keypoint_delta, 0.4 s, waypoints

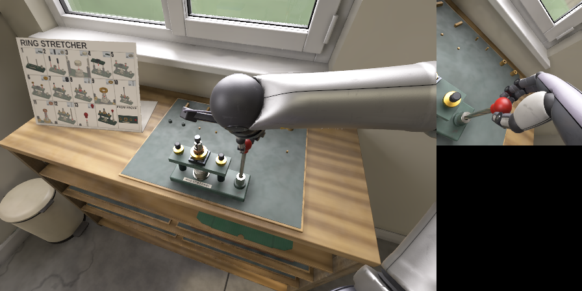R 61 333 300, 0 100 0, 49 0 87, 20, tips 13 22 104, 20 55 105, 6 55 106, -8 34 51. Base. Head -12 49. Camera 1337, 0 75 66, 100 0 0

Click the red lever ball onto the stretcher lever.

R500498500507499512493499487t501511497i499495499m500493497r500501497 B500500500
